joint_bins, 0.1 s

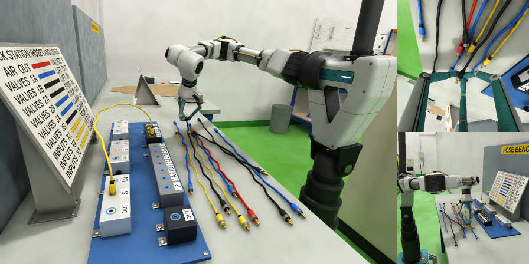R joints 118 64 -115 111 -101 107 -129, 447 -417 60, -7 -50 -86, 99 -14 0, 8, tips 0 -17 199, 7 4 197, -5 4 196. Torso joints 278. Base. Camera 682 523 354, -29 -89 -35, -96 29 6

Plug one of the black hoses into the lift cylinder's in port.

130 128 130 126 131 129 125 17 128 134 125 123 125 125 132 125 126 128 128 128 128
